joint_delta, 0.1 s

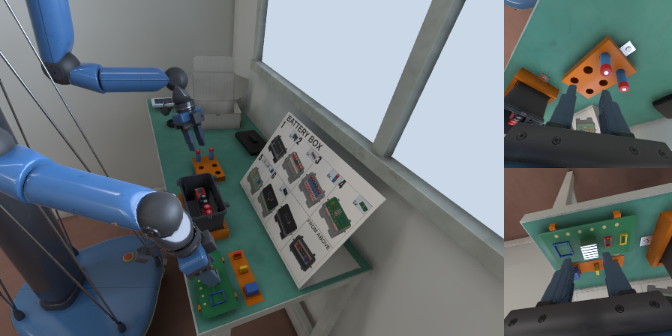R joints 14 -3 88 13 -67 -35, 479 -273 69, 35 11 -93, -31 95 0, 44. L joints 4 -14 106 15 -77 -43, 409 185 111, 29 -23 -93, 61 80 -1, 36. Torso joints 789. Base. Camera 505 -624 621, 10 80 -60, 99 -6 8

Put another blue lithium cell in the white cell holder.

L546492497504511479500 B500500500
